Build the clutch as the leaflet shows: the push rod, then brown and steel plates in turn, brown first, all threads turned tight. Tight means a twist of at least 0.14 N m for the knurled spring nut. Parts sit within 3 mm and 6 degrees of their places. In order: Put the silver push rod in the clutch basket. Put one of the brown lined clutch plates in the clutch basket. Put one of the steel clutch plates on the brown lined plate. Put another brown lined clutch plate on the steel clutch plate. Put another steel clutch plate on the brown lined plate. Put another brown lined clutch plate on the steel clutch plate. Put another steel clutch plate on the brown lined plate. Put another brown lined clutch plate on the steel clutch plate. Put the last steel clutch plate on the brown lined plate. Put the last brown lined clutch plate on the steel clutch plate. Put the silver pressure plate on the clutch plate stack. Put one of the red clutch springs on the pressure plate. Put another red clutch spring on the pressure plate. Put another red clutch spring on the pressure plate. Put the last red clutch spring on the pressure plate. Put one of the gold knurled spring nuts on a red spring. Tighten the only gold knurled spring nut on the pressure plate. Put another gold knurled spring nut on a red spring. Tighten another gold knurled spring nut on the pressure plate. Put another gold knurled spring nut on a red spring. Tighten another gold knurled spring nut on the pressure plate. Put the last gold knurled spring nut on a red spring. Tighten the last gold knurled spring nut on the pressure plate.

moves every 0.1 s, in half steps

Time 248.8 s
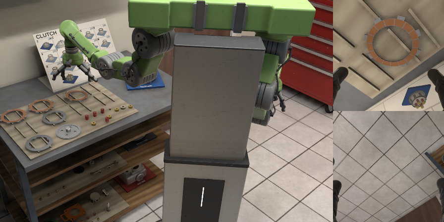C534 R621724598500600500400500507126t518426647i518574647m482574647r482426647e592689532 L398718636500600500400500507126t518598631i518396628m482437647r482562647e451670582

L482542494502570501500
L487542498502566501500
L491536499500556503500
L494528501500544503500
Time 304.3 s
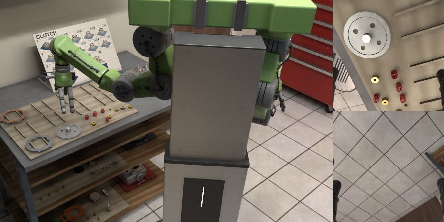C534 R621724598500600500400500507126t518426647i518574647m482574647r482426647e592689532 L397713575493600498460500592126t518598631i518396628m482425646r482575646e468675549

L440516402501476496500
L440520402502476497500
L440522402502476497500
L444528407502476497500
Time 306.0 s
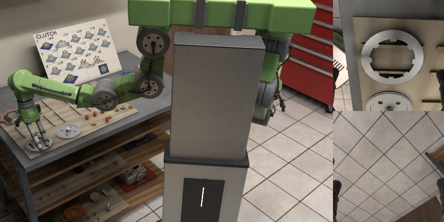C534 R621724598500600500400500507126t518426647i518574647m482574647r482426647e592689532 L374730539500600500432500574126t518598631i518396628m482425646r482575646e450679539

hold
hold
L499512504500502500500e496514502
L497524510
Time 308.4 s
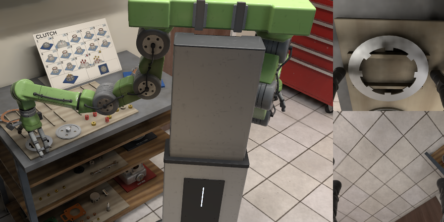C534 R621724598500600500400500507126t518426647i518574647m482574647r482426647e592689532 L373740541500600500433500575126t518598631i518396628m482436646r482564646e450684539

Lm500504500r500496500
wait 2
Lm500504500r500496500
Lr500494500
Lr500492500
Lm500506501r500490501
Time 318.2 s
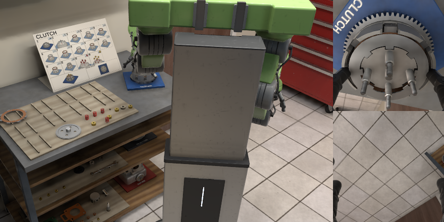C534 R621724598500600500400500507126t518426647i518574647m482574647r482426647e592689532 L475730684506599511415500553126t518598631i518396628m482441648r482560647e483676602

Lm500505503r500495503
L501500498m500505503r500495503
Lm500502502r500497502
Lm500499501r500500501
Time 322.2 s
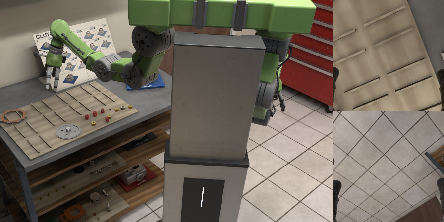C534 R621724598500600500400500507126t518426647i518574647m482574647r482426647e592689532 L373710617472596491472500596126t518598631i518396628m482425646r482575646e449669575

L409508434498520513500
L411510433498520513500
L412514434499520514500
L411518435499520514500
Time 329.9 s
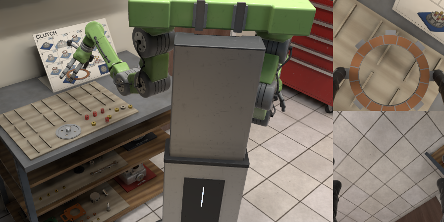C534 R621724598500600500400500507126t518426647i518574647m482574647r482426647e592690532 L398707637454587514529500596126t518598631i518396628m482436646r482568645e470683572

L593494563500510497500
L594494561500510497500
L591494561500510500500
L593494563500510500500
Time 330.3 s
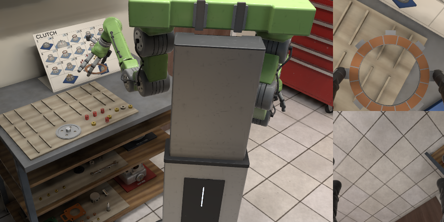C534 R621724598500600500400500507126t518426647i518574647m482574647r482426647e592690532 L420706652455588517537500593126t518598631i518396628m482436646r482568645e477682576

L593496563501510498500
L593496563501510498500
L591498561501510498500
L592500560501510498500
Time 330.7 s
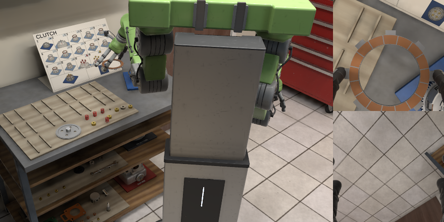C534 R621724598500600500400500507126t518426647i518574647m482574647r482426647e592690532 L439706666456588520543500590126t518598631i518396628m482436646r482568645e483679583

L592502560501510498500
L591504561500510500500
L591504561502510501500
L588508559503510500500
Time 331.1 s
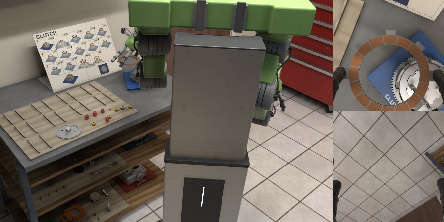C534 R621724598500600500400500507126t518426647i518574647m482574647r482426647e592690532 L458707679457588523549501587126t518598631i518396628m482436646r482568645e490676591

L583514556501510498500
L569522545501508498500
L552526533
L529530518
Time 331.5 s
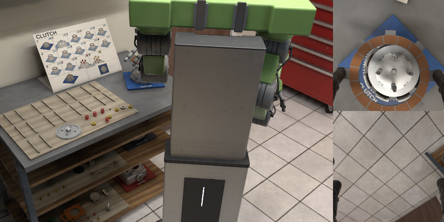C534 R621725598500600500400500507126t518426647i518574647m482574647r482426647e592690532 L472711689459588525553501585126t518598631i518396628m482436646r482568645e495673598

L512526507
L501518498501502498500
hold
hold
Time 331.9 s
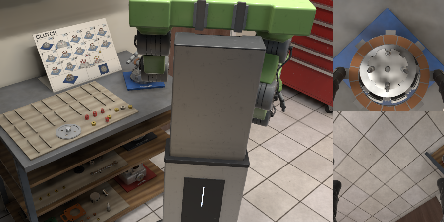C534 R621724598500600500400500507126t518426647i518574647m482574647r482426647e592689532 L474715690459588525553500585126t518598631i518396628m482436646r482568645e496674598

hold
hold
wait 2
L497498498
hold
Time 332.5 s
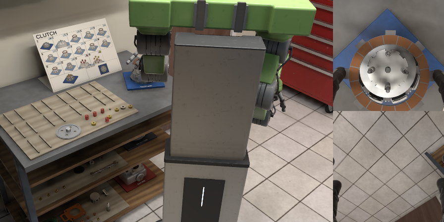C534 R621724598500600500400500507126t518426647i518574647m482574647r482426647e592689532 L474715690460588526554500584126t518598631i518396628m482436646r482568645e496674598

hold
hold
L500514497
L500530497498498499500
L498542496
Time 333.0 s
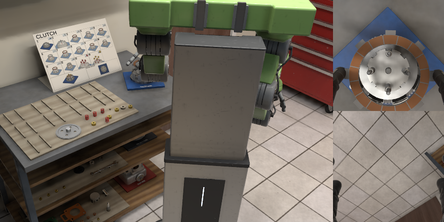C534 R621724598500600500400500507126t518426647i518574647m482574647r482426647e592689532 L474718690460588525553500585126t518598631i518396628m482436646r482568645e496675598

L498540499
L500536497
L500528497
L500524497
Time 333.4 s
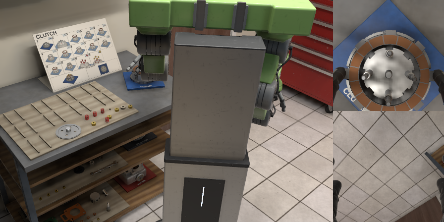C534 R621724598500600500400500507126t518426647i518574647m482574647r482426647e592689532 L473725690460588524553500585126t518598631i518396628m482436646r482568645e496677597

L500518497
L500510497
hold
hold
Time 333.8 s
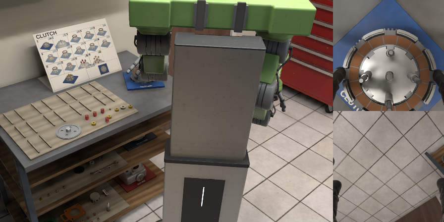C534 R621724598500600500400500507126t518426647i518574647m482574647r482426647e592689532 L473729690460588525553500585126t518598631i518396628m482436646r482568645e496677597

L501498498
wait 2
Lm500501502r500500502
Lm500505503r500497502
Lr500495503
Lm500505503r500497503
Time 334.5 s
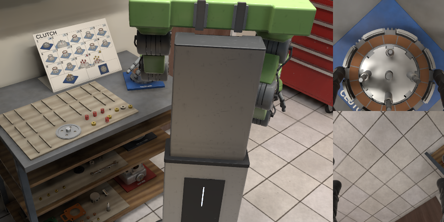C534 R621724598500600500400500507126t518426647i518574647m482574647r482426647e592689532 L474728690460588525553500585126t518598631i518396628m482435648r482569646e496677597

Lm500504503
Lm500503502r500501501
hold
hold
Lm500488496r500505497
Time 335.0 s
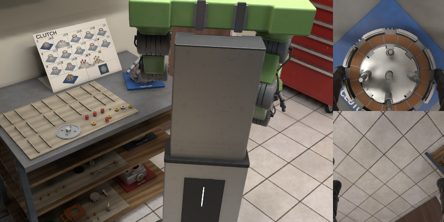C534 R621724598500600500400500507126t518426647i518574647m482574647r482426647e592689532 L474729690460588525553500585126t518598631i518396628m482435649r482570648e496677597

Lm500486495
Lm500486494r500505496
Lm500495498r500503499
L500496497m500501501r500501501
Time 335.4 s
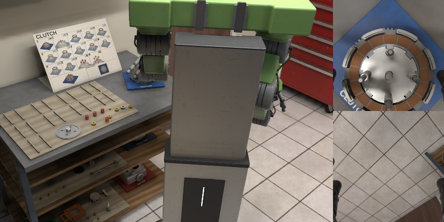C534 R621724598500600500400500507126t518426647i518574647m482574647r482426647e592689532 L474729690460588525553500585126t518598631i518396628m482421644r482575644e496677597

L500480497m500504502r500498502
L501462498r500499501
L501452498
L500450497
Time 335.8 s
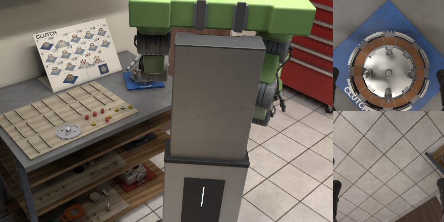C534 R621724598500600500400500507126t518426647i518574647m482574647r482426647e592689532 L474723690460588525553500585126t518598631i518396628m482425646r482575646e496676597

L493454490500496500500
L486460478498492499500
L469476450496484495500
L454492427494476491500
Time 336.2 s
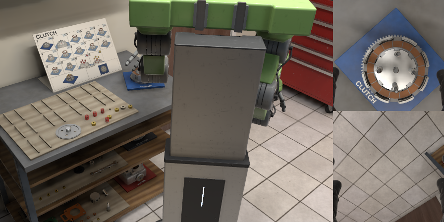C534 R621725598500600500400500507126t518426647i518574647m482574647r482426647e592689532 L471715685460589522548500588126t518598631i518396628m482425646r482575646e494675595

L443502412494470488500
L439504406495468486500
L439506404495468486500
L439508404494468488500
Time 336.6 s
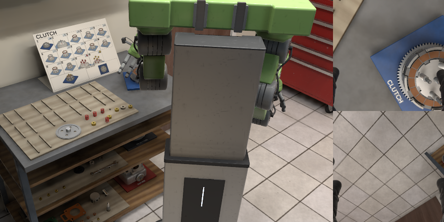C534 R621724598500600500400500507126t518426647i518574647m482574647r482426647e592689532 L459716666465593512529498596126t518598631i518396628m482425646r482575646e489680585

L441508405494468488500
L442508403495468486500
L442510403496468485500
L442510403498468486500
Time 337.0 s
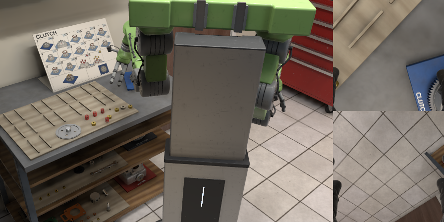C534 R621724598500600500400500507126t518426647i518574647m482574647r482426647e592689532 L449717649471596504510499600126t518598631i518396628m482425646r482575646e483683575

L442512403498468486500
L443512402498468486500
L443512402499468487500
L443512402499468487500
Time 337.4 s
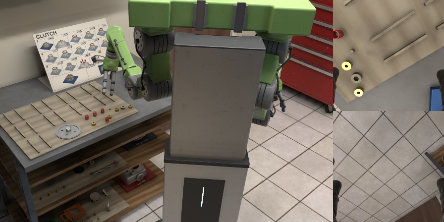C534 R621724598500600500400500507126t518426647i518574647m482574647r482426647e592689532 L437720630481598499488499599126t518598631i518396628m482425646r482575646e480684564

L444514400499468487500
L444514400502468487500
L444514400504470488500
L446512401504470488500
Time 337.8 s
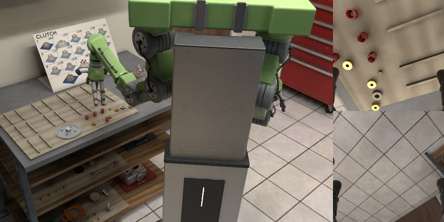C534 R621724598500600500400500507126t518426647i518574647m482574647r482426647e592689532 L424723608492600498464499593126t518598631i518396628m482425646r482575646e478686555

L446512401504468488500
L446512401504470488500
L446512401502480494500
L447510402
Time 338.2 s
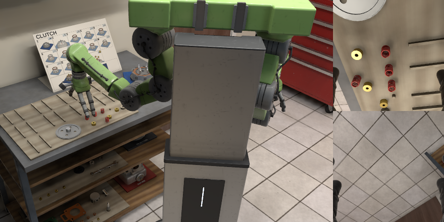C534 R621724598500600500400500507126t518426647i518574647m482574647r482426647e592690532 L413725588500600501446500584126t518598631i518396628m482425646r482575646e476686549

L448508405
L449508411
L455506423
L464504437
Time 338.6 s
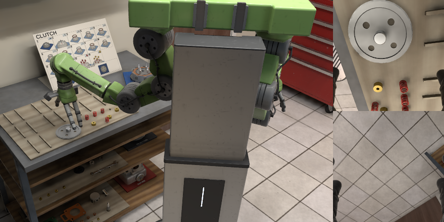C534 R621724598500600500400500507126t518426647i518574647m482574647r482426647e592690532 L403727570500600501446500584126t518598631i518396628m482425646r482575646e473686546

L474502454
L484502468
L493500483
L499500492
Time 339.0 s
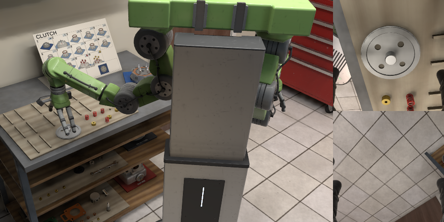C534 R621724598500600500400500507126t518426647i518574647m482574647r482426647e592690532 L398728563500600500446500584126t518598631i518396628m482425646r482575646e471685544

Le500488500
hold
hold
Lm500501499r500498500
Lm500507502r500492503
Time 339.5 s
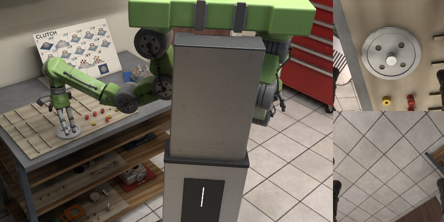C534 R621724598500600500400500507126t518426647i518574647m482574647r482426647e592690532 L398728562500600500446500584126t518598631i518396628m482425646r482575646e471685544

Lm500515504r500485504
Lm500515504r500485504
Lm500515503r500485503
Lm500515502r500485502
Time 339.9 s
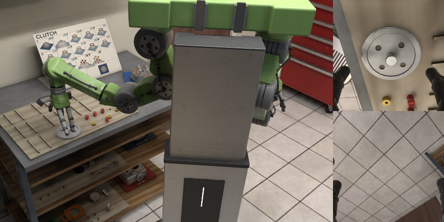C534 R621724598500600500400500507126t518426647i518574647m482574647r482426647e592690532 L398728563500600500446500584126t518598631i518396628m482441650r482559650e471685544

Lm500515502r500485502
Lm500514501r500486501
Lm500511500r500489500
Lm500508499
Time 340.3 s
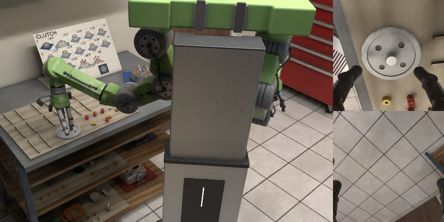C534 R621724598500600500400500507126t518426647i518574647m482574647r482426647e592690532 L398728563500600500446500584126t518598631i518396628m482457652r482542652e471685544

Lm500506499r500494499
Lm500506499r500495499
Lm500505499r500495499
Lm500505498r500496498
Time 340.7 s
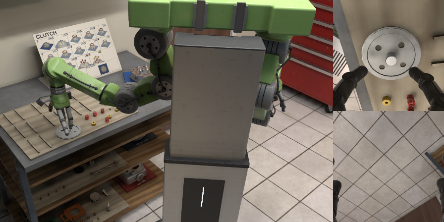C534 R621724598500600500400500507126t518426647i518574647m482574647r482426647e592690532 L398728563500600500446500584126t518598631i518396628m482464650r482536650e471685544

Lm500504498r500496498
L503498500m500504498r500496498
Lm500504498r500496498
Lm500504498r500496498
hold
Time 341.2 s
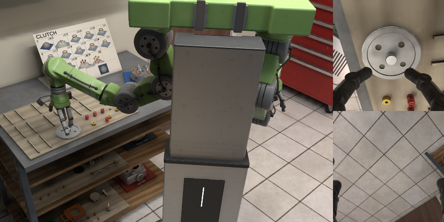C534 R621724598500600500400500507126t518426647i518574647m482574647r482426647e592690532 L399728563499600500446500584126t518598631i518396628m482470647r482530648e471685544

hold
L499514504
L499526509
L500532507501500498500
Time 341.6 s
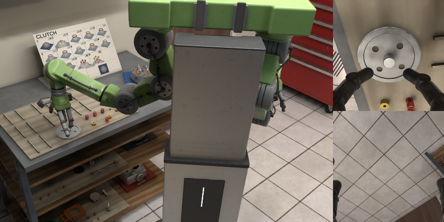C534 R621724598500600500400500507126t518426647i518574647m482574647r482426647e592690532 L398731564500600500446500584126t518598631i518396628m482472646r482528647e471686545

L500530503
L500528500
L501522498
L501518498
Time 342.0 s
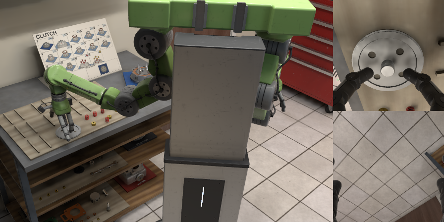C534 R621724598500600500400500507126t518426647i518574647m482574647r482426647e592690532 L398737564501600500446500584126t518598631i518396628m482472646r482528647e471688545

L501514498
L501508498
hold
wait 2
L500498497
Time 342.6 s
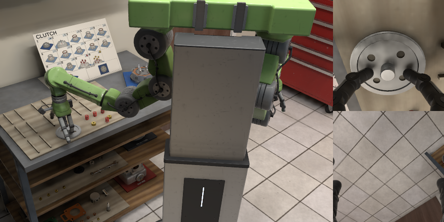C534 R621724598500600500400500507126t518426647i518574647m482574647r482426647e592690532 L398739564500600500446500584126t518598631i518396628m482472646r482528647e471689545

hold
hold
L501500498499500502500
hold
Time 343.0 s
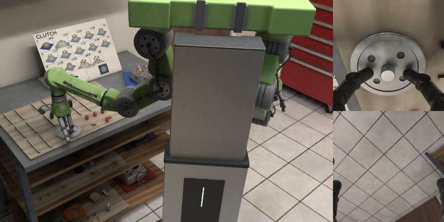C534 R621724598500600500400500507126t518426647i518574647m482574647r482426647e592690532 L398739564500600500446500584126t518598631i518396628m482472646r482528647e471689545

hold
Lm500508500r500493500
Lm500513497r500490499
Lm500513497r500487496
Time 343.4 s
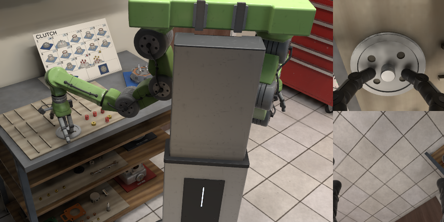C534 R621724598500600500400500507126t518426647i518574647m482574647r482426647e592690532 L398739564500600500446500584126t518598631i518396628m482475646r482526647e471690545

Lm500512497r500487496
Lm500511497r500488496
Lm500511497r500489497
Lm500511496r500489496
hold
Lr500489496
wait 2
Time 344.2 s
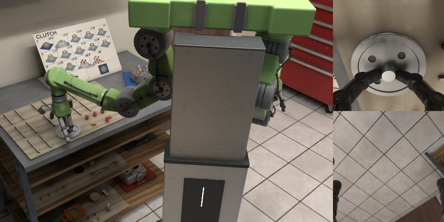C534 R621724598500600500400500507126t518426647i518574647m482574647r482426647e592690532 L398739564500600500446500584126t518598631i518396628m482485645r482516644e471690545

L501490498
L501482498
L503472500
L504466501
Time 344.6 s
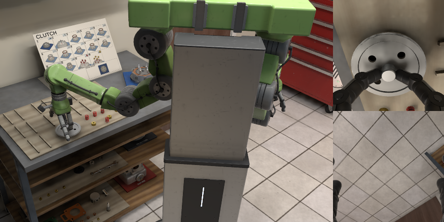C534 R621724598500600500400500507126t518426647i518574647m482574647r482426647e592690532 L398735564499600500446500584126t518598631i518396628m482485645r482516644e471688545

L509464509
L515470521
L523478536
L532486551500502500500
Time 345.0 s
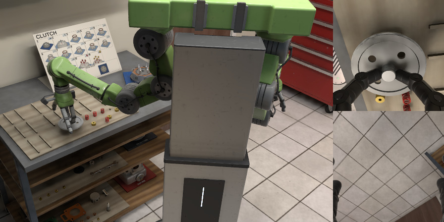C534 R621724598500600500400500507126t518426647i518574647m482574647r482426647e592690532 L401730569499600499446500584126t518598631i518396628m482485645r482516644e472686545

L538490560500504500500
L541490562500506500500
L541490562501506498500
L541488562
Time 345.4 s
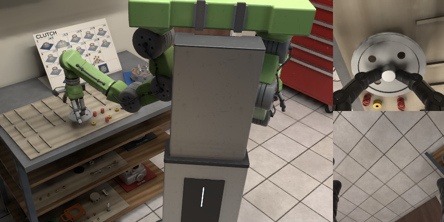C534 R621724598500600500400500507126t518426647i518574647m482574647r482426647e592690532 L409728581499600499449500586126t518598631i518396628m482485645r482516644e475686548

L540488561503504500500
L540488564503506500500
L541490562501506498500
L540488561501506498500
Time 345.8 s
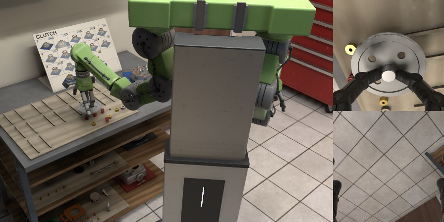C534 R621724598500600500400500507126t518426647i518574647m482574647r482426647e592690532 L418726596499600499452500588126t518598631i518396628m482485645r482516644e477686551

L540488561500506500500
L540488561500506500500
L541488562501504498500
L541486562503504500500
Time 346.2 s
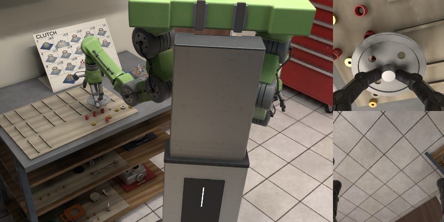C534 R621724598500600500400500507126t518426647i518574647m482574647r482426647e592690532 L426724609499600499455500589126t518598631i518396628m482485645r482516644e477685555

L541486562503506500500
L541486559501506498500
L540486561501506498500
L540486561
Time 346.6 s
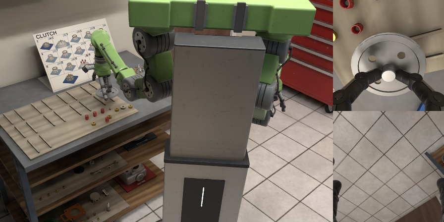C534 R621724598500600500400500507126t518426647i518574647m482574647r482426647e592690532 L434722622499600499459500591126t518598631i518396628m482485645r482516644e477683561

L541486562503506500500
L542486561503506500500
L542486561500506500500
L541486559500506500500
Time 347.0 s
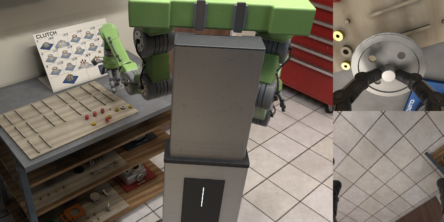C534 R621724598500600500400500507126t518426647i518574647m482574647r482426647e592690532 L443719635499600499463501593126t518598631i518396628m482485645r482516644e477681569

L540486561
L540488561503506500500
L541488562503506500500
L542488561503506500500
